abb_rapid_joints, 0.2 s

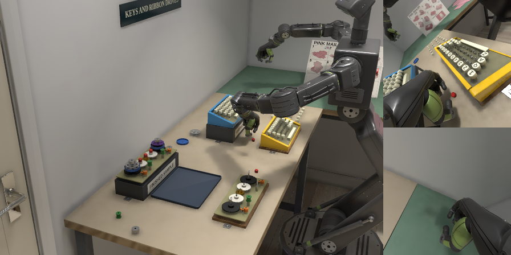R joints 106 76 -107 97 67 -60 48, 523 -459 998, 0 0 -100, 94 -33 0, 9, tips 17 30 106, 18 65 108, 6 43 74, -10 40 66, -22 39 59. L joints 74 59 -94 101 115 -58 -72, 398 201 851, -1 0 -100, 17 99 0, 14, tips 17 -27 107, 17 -67 108, 6 -43 74, -10 -40 66, -22 -39 60. Torso joints 425. Base. Camera -46 1935 1687, 36 -84 -41, -92 -39 0
T_ROB_R: MoveAbsJ [105.8,75.6,-107.0,96.9,67.0,-60.4,47.6], vmax, fine, tool0;
T_ROB_R: g_MoveTo 9.1;
T_ROB_R: Set_thumb [17.0,29.8,106.4];
T_ROB_R: Set_index [17.6,64.6,107.6];
T_ROB_R: Set_middle [5.8,43.4,74.3];
T_ROB_R: Set_ring [-10.1,39.9,66.2];
T_ROB_R: Set_little [-21.6,39.0,59.2];
T_ROB_L: MoveAbsJ [73.8,59.0,-94.0,100.5,114.8,-57.6,-71.7], vmax, fine, tool0;
T_ROB_L: g_MoveTo 13.6;
T_ROB_L: Set_thumb [16.8,-26.7,106.5];
T_ROB_L: Set_index [17.3,-67.2,107.5];
T_ROB_L: Set_middle [6.2,-43.3,74.0];
T_ROB_L: Set_ring [-10.0,-39.9,65.8];
T_ROB_L: Set_little [-21.6,-39.0,59.9];
Set_torso [424.8];
Set_base [0.0,0.0,0.0];

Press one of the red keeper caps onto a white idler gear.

T_ROB_R: MoveAbsJ [105.9,75.7,-107.0,97.0,67.0,-60.4,47.6], vmax, fine, tool0;
T_ROB_R: g_MoveTo 9.2;
T_ROB_R: Set_index [17.7,65.0,107.7];
T_ROB_R: Set_middle [5.7,43.5,74.5];
T_ROB_R: Set_ring [-10.2,40.6,65.4];
T_ROB_R: Set_little [-20.8,39.5,58.8];
T_ROB_L: MoveAbsJ [72.6,57.8,-94.2,99.9,113.9,-56.2,-71.8], vmax, fine, tool0;
T_ROB_L: g_MoveTo 13.7;
T_ROB_L: Set_index [17.3,-67.2,107.4];
T_ROB_L: Set_middle [6.3,-43.5,73.8];
T_ROB_L: Set_ring [-10.0,-39.9,65.3];
T_ROB_L: Set_little [-21.0,-39.0,59.1];
Set_base [0.1,0.0,0.0];
